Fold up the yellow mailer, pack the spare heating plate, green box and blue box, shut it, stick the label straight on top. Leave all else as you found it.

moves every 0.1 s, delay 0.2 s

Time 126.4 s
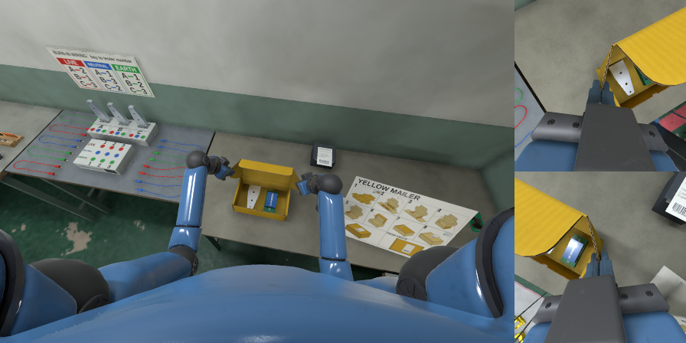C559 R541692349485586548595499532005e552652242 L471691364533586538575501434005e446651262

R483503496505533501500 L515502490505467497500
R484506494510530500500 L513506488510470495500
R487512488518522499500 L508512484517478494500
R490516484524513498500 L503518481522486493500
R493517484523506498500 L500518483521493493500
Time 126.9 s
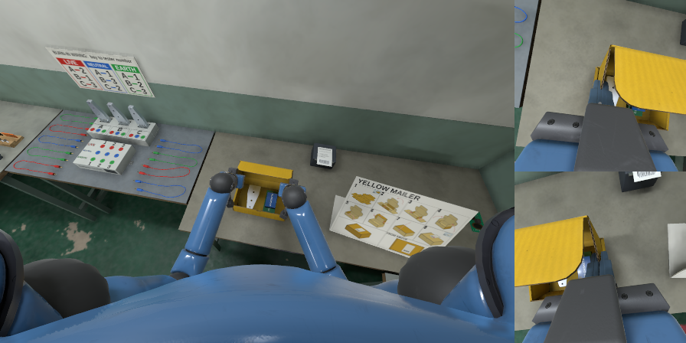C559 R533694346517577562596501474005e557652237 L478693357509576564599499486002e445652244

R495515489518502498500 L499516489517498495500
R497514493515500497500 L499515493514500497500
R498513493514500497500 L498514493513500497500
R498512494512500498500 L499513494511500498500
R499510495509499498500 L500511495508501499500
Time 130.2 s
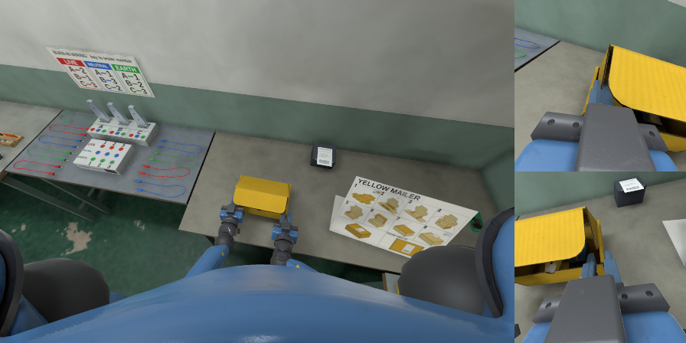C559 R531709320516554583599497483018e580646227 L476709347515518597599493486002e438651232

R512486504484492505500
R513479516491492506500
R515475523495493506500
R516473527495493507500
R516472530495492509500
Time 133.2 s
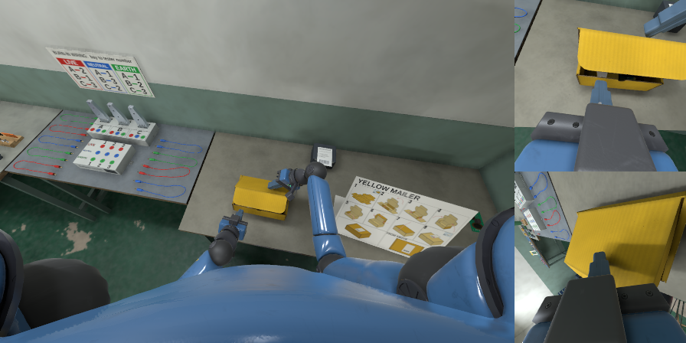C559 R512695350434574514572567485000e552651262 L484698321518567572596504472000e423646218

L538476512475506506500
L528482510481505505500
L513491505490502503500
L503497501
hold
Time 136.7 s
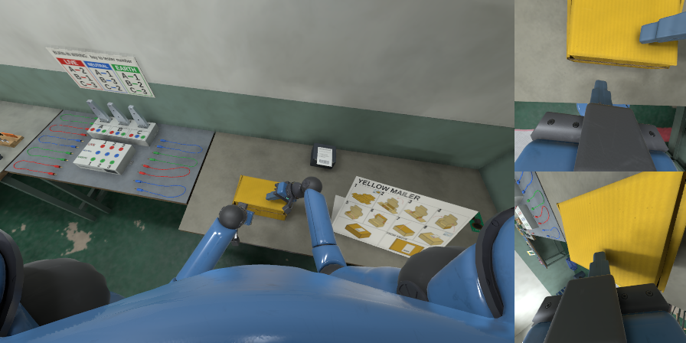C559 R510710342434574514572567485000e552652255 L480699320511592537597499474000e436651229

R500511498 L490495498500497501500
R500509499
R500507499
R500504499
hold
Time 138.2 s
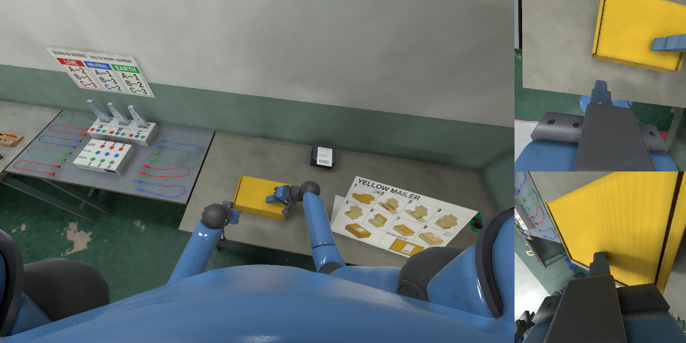C559 R510715341434574515572568485000e552652255 L473696319508593537598500480000e436650225

R516463505501498498500 L517510533492503489500
R525466518505487492500 L521511542490504487500
R532479531509476486500 L521511543489504486500
R535488540511471483500 L521511542489504486500
R537491542511470482500 L521511542490503486500
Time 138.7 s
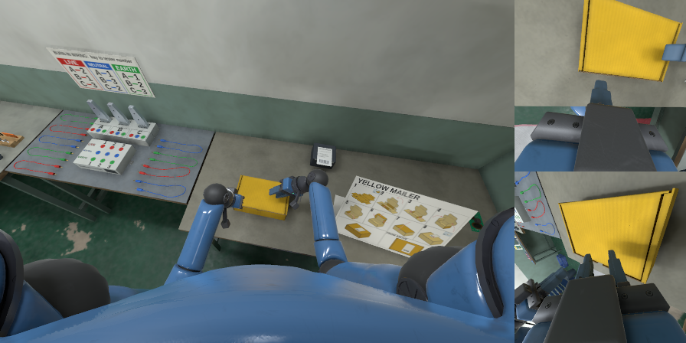C559 R520702348441580508581559504030e552651264 L481701336527594522595478476000e445652246

R539492541512470482500 L520510541490503486500
R541494537512471482500 L520509539490504487500
R541497532512474482500 L518508536491504488500
R540498528512476483500 L517507533492503489500
R543500526515477482500 L512505524494501492500
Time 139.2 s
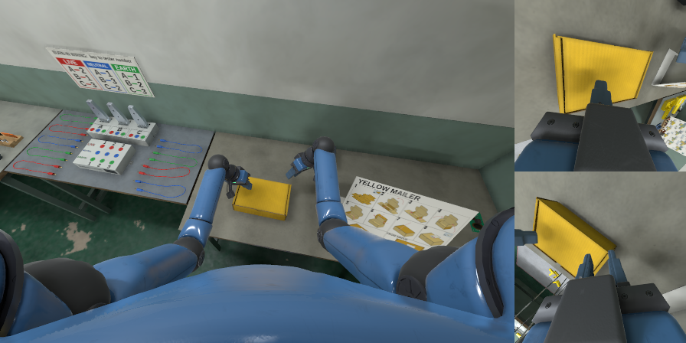C559 R541699369468595502577524558030e555643287 L492706357551586501584450477000e450646278

R548503526518478480500 L505502511497501496500
R553505523520479479500 L501501502
R555506520521479478500
R556507518521479478500
R555506518521479479500
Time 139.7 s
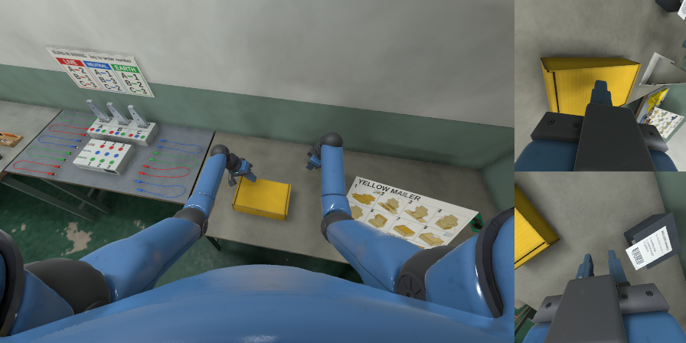C559 R568701382498596527546477586030e558643287 L495708364558581495579442478000e451639290

R540505513516485485500
R519503507508493492500
R505501502
hold
R500499499501500500500
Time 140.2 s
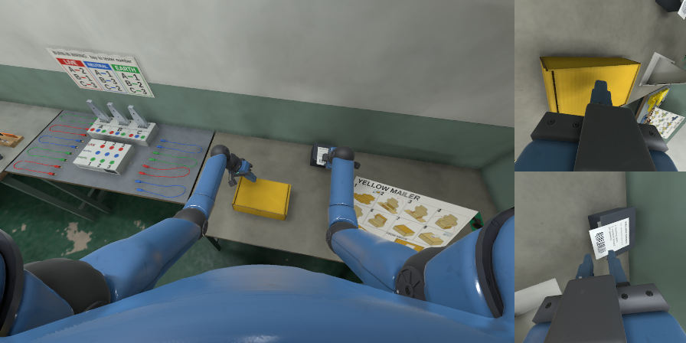C559 R585703388510587548518451585030e560645282 L495708364558582495579443478000e451640290

hold
hold
R500500500
R499503502
R498517507
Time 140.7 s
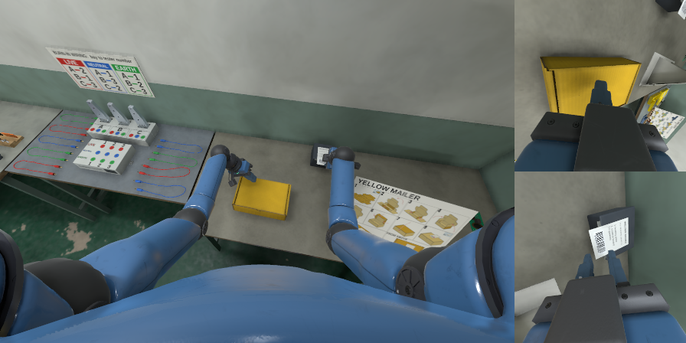C559 R585703388510587549518450585030e560645282 L495708364558581495579443478000e451640290

R498529511
R499529512
R501522511
R501513507
R501505503
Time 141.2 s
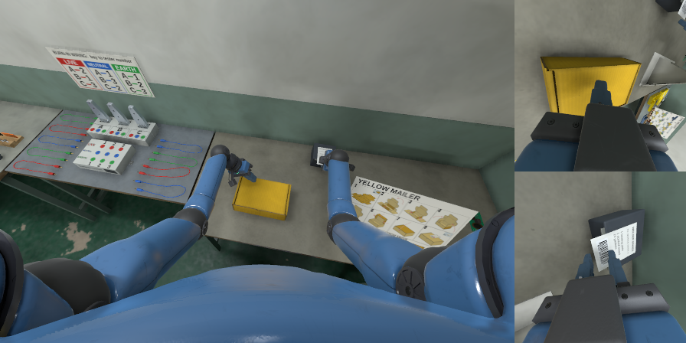C559 R585716393510587549518450585030e562642290 L495708364558581495579443478000e451640290

R501500504 L500499499
R501498505
R501493506
R501490505
R500492503
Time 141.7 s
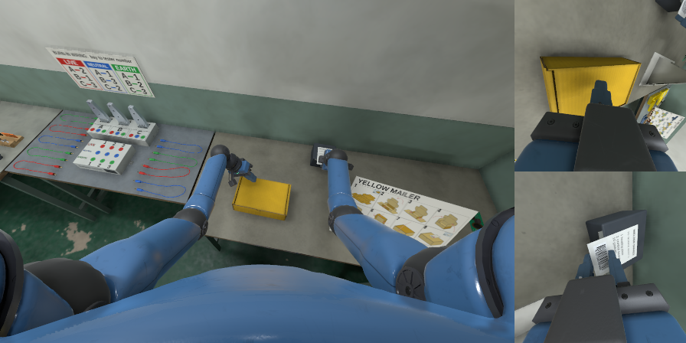C559 R585716396510587549518450585030e562640294 L495708364558581495579443478000e451640291

R500495501
hold
hold
R500500499500500500470
hold
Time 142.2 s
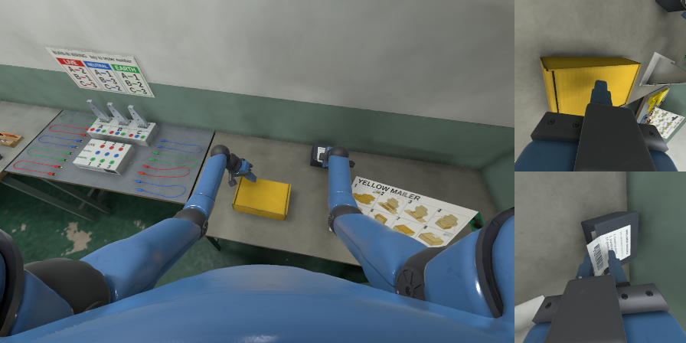C559 R585713397510587549518450585030e562640293 L495708364558581495579443478000e451640290

hold
hold
hold
hold
hold
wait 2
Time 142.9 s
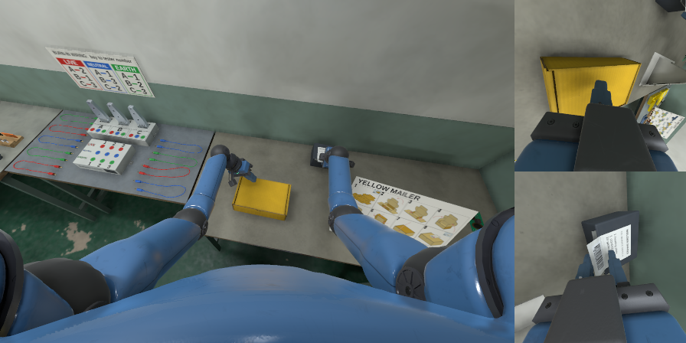C559 R585713397510587549518450585024e562640293 L495708364558581495579443478000e451640290

hold
hold
hold
R500481501
R501459506
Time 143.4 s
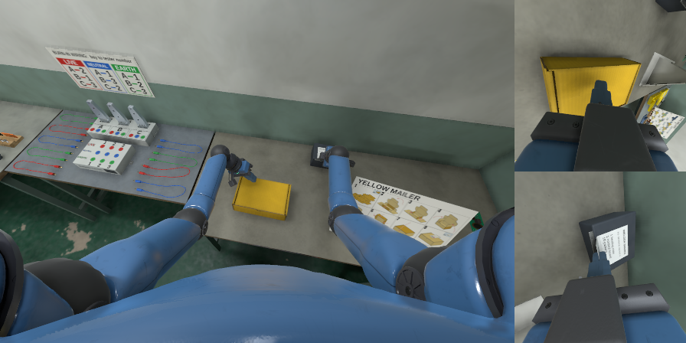C559 R585712397511586550518449584000e562640293 L495708364558581495579443478000e451640290

R502447511
R499449509500500500500
R487459499504499499500
R473472486509499498500
R463485476512499498500
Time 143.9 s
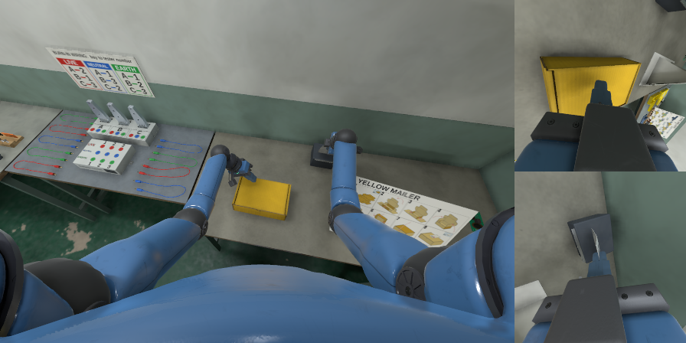C559 R584689400511585551517448583000e561641291 L495708364558581495579443478000e451640290

R459492472514499498500
R458496470514499498500
R459497470514499497500
R459499470514499497500
R458500470514499498500
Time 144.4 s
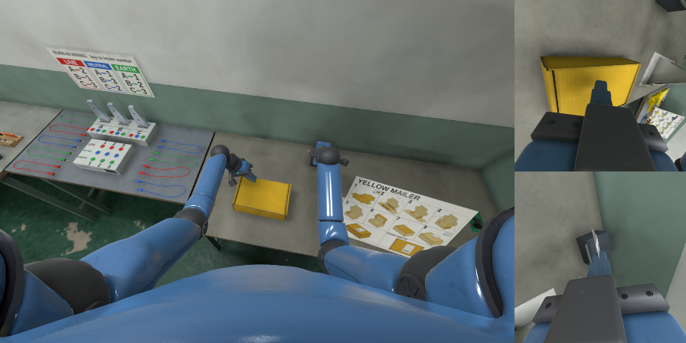C559 R562684386513570570513428569000e553651265 L495708364558581495579443478000e451640291

R458501470514499498500
R459502469514499497500
R459504469511499498500
R459506469508499499500
R460509469506500499500
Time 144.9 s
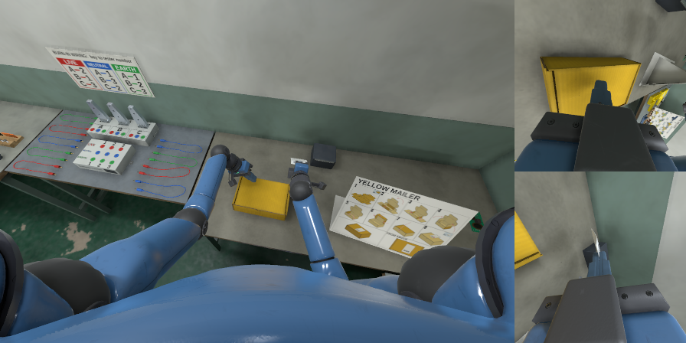C559 R540685369515550585509414549000e554652242 L495708364558581495579443478000e451640291

R461512468505501499500
R461513469505501499500
R462514469504501499500
R463515469504501500500
R466514472503501500500
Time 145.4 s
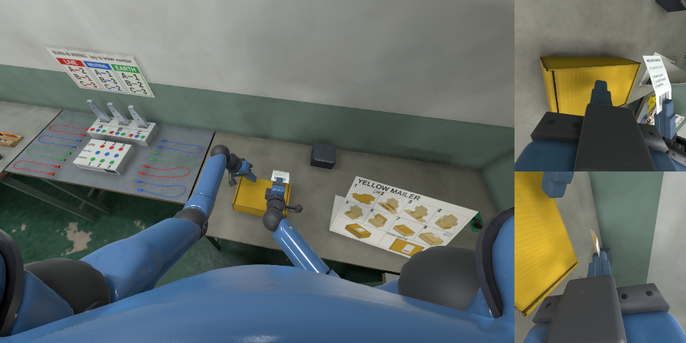C559 R518690351518541590507409540000e560652239 L495708364558582495579443478000e451640290

R478509483502501499500
R491504494
hold
hold
hold
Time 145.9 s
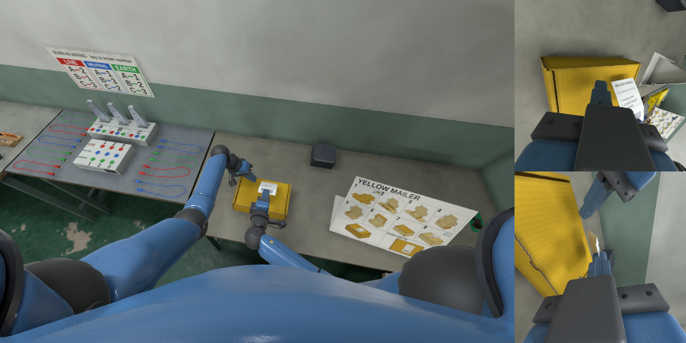C559 R508694343519537591507407536000e559652243 L495708364558581495579443478000e451640290

hold
R499511498 L499500499
R499520497 L500499498
R499518498499500501500 L508498497
R499514499496500501500 L517497496
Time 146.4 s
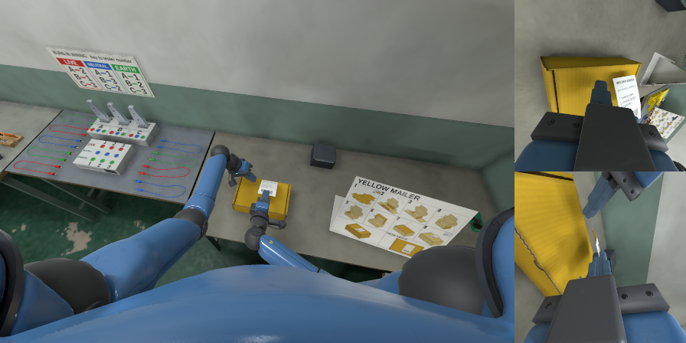C559 R508699342519537591507407537000e558652244 L495708364558581495579443478000e451640290

R500514496486500503500 L527501495
R500516493477500505500 L531506494
R498514493478500505500 L522512495
R498512496483500504500 L509515498
R498510498488500503500 L502514500
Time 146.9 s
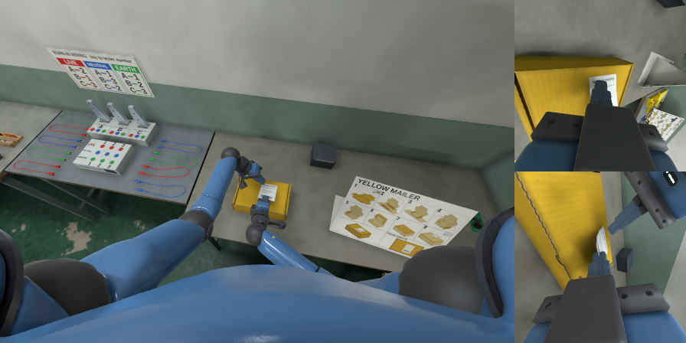C559 R507707340516561577513421560000e556652244 L507710361558582495579443478000e455639290

R499508498491500502514 L500511500
R499504499495500501500 L500506500
R499499497 L500505500
R497489487
R496481477
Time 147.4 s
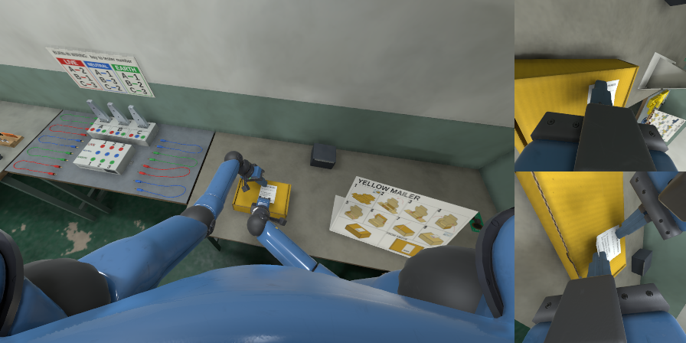C559 R507710340514572568515430570002e555652245 L508714362558581495579442478000e456638292

R497485483
R499494494
L500505499
hold
hold
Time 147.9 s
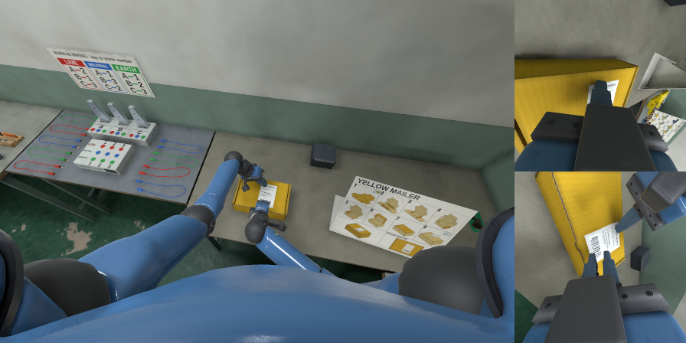C559 R506705333514572568515430570014e559652243 L508714362558581495579442478000e456638293

hold
hold
R500500501
hold
R500500502
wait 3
R503499512486500502500 L494496500
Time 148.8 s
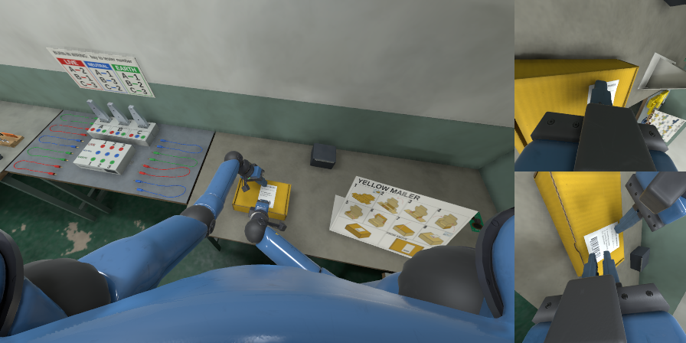C559 R506704333514572568515430570014e559652243 L508714362558581495579442478000e456638292

R505498524474500505500 L486489502
R506498536480500505500 L472492506
R508501543491500502500 L462501508
R509504547497500500500 L473509505
R510507546 L491513501
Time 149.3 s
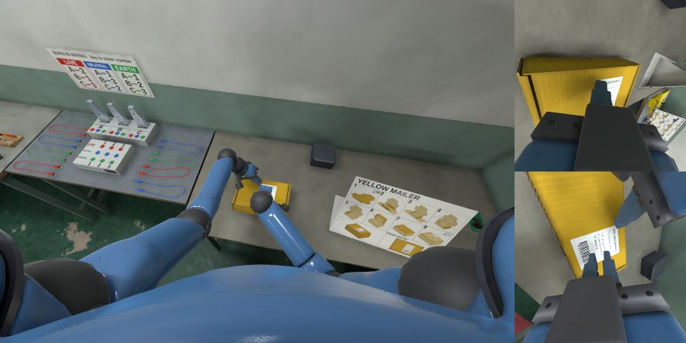C559 R509704347510588546518453586014e548652253 L497712363558581495579443478000e452639291

R509516539 L500509500
R508523529
R504522516
R500515504
R497508494
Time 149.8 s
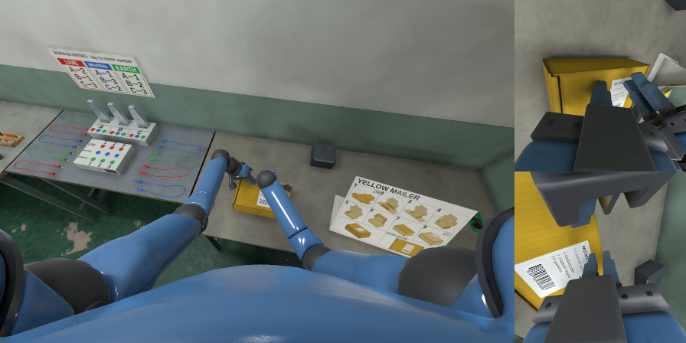C559 R513713366510588546518453587014e542650268 L495715364558581495579443478000e451638294

R496506487
R496506482
R496507480
R496507480
R496507479 L501504500
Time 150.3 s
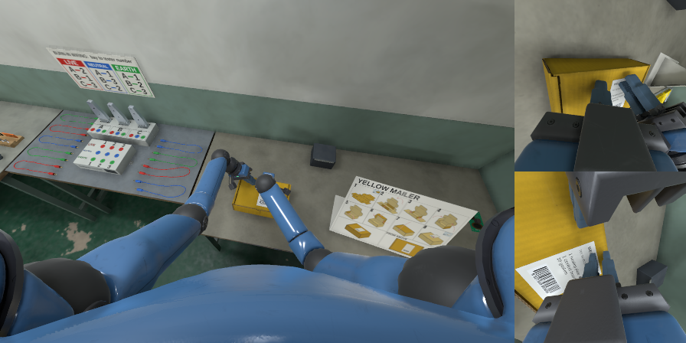C559 R511714361510587547518452586012e544651264 L495715364558581495579442478000e451638294

R497507479
R497506479
R497506479
R497506480
R497506480
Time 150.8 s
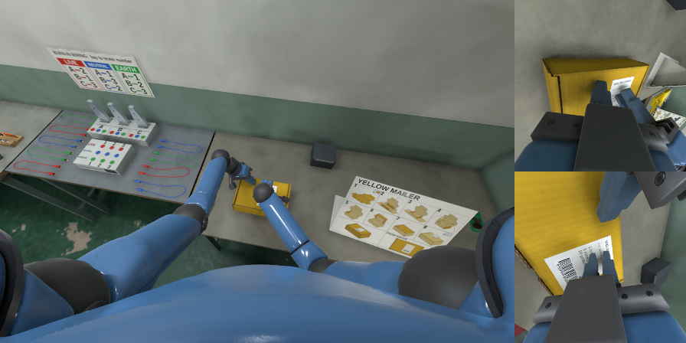C559 R510714352510587548518451585012e546652258 L495715364558581495579442478000e451638293

R497506480
R498506480
R498506480
R497506480
R497504481
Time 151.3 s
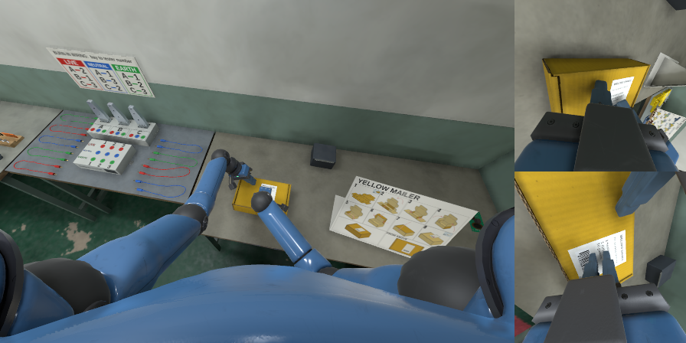C559 R508714344510587548518451586012e549652253 L495715364558581495579442478000e451638293

R498497484
R500489489
R499489497
R500496500
hold
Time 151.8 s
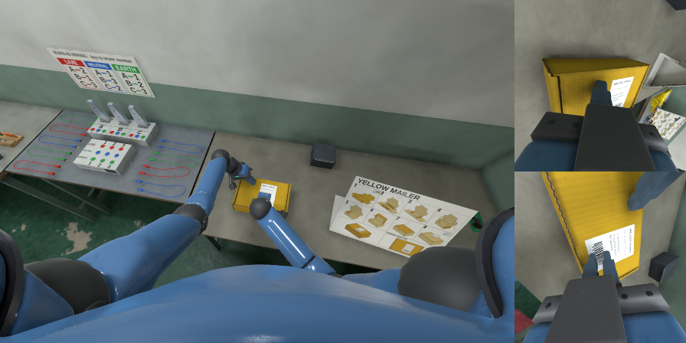C559 R507711338510588546518453586014e552652249 L495715364558581495579442478000e451638294

hold
R503484493500500500540 L497488493500500500540
R507467485500500500540 L492471485500500500540
R510462477500500500540 L486462477500500500540
R512465472500500500540 L482462470500500500540
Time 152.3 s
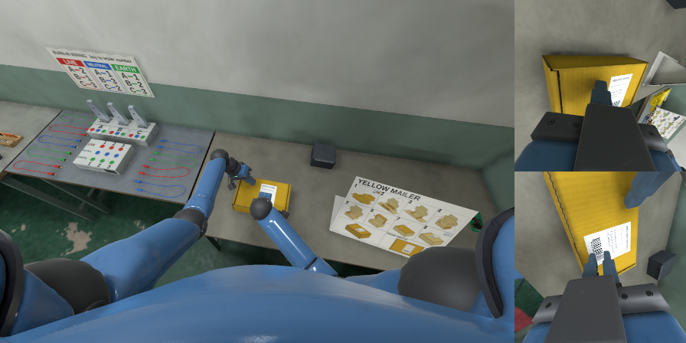C559 R508704334510588546518453586016e554652245 L493709360558581495579442478000e450642286

R510476478500500500529 L481465467500500500540
R505490490 L481467469500500500534
L487478480
L495491492
L499498499
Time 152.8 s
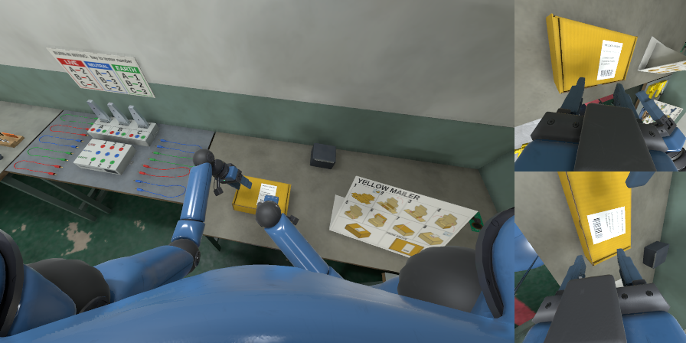C559 R512693327509588546518453586060e559652241 L484691347558582496579443478060e446649270

hold
hold
hold
hold
hold
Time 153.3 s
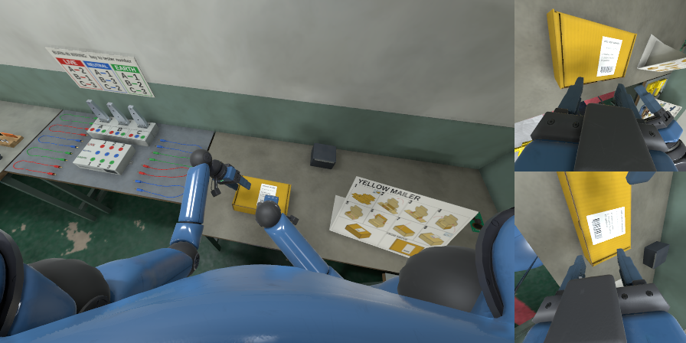C559 R512694326510588546518453586060e559652240 L483691346558581495579443478060e446649269

R500500499 L500500499
hold
hold
hold
hold
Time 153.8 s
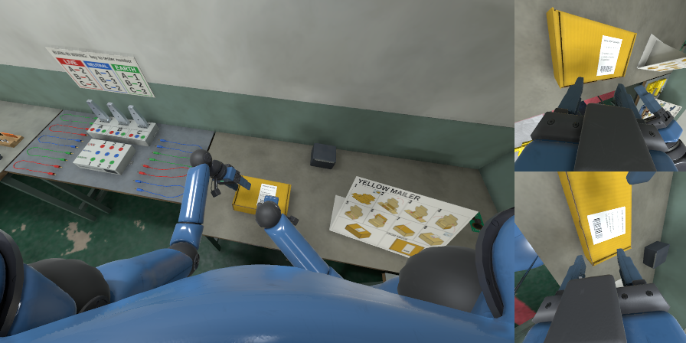C559 R512694326510588546518453586060e559652240 L484691345558581495579443478060e446649268

hold
hold
hold
hold
hold
hold
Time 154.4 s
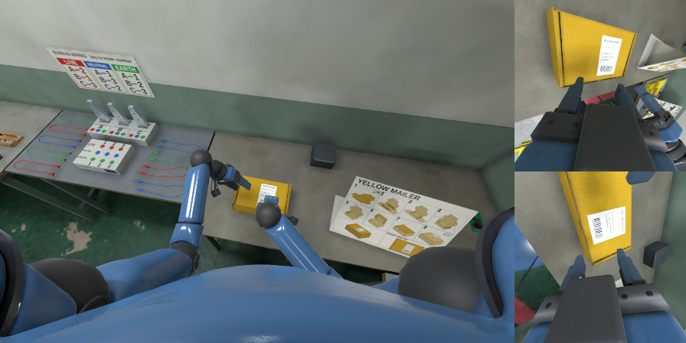C559 R512694326510588546518453586060e559652240 L484691345558581495579443478060e446649269

hold
hold
hold
hold
hold
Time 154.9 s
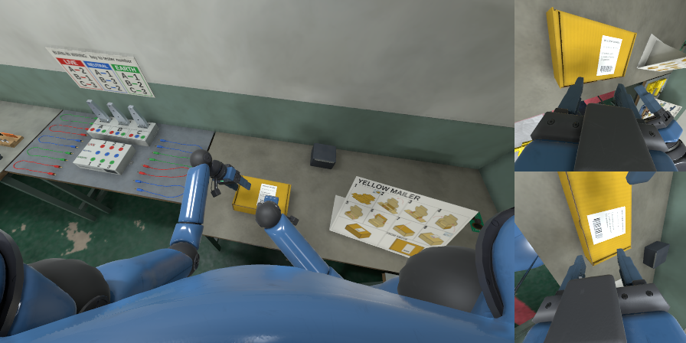C559 R512694326510588546518453586060e559652240 L484691345558581495579443478060e446649269

done
